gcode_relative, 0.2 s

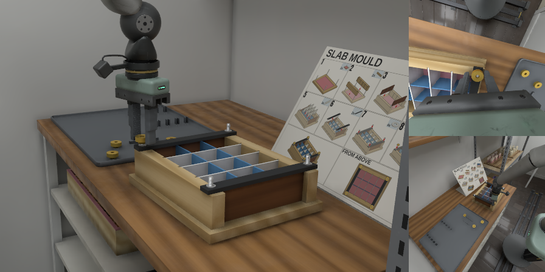R 489 33 108, 0 0 -100, -32 95 0, 34. Base. Camera 128 -878 400, 46 84 -29, 88 -48 2

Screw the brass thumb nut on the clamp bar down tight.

G91 G1 X0.4 Y-0.6 Z0.3 A-0.3 B0.0 C-0.2 S40.2
